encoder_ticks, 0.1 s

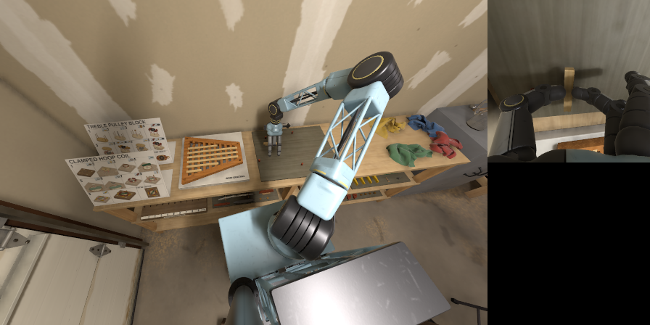R joints 52 62 46 104 -58 50 -143, 651 -198 53, -11 3 -99, -97 21 11, 8, tips 0 -17 158, 30 106 170, 0 15 160, -30 108 169. Torso joints 652. Base. Head -16 57. Camera 7 184 930, 52 -15 -84, -27 -96 0
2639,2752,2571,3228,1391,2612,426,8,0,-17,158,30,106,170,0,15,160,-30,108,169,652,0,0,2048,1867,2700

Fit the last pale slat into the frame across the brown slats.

2640,2720,2595,3236,1421,2635,422,0,0,-14,157,30,105,171,0,10,158,-30,106,171,652,0,0,2048,1867,2700
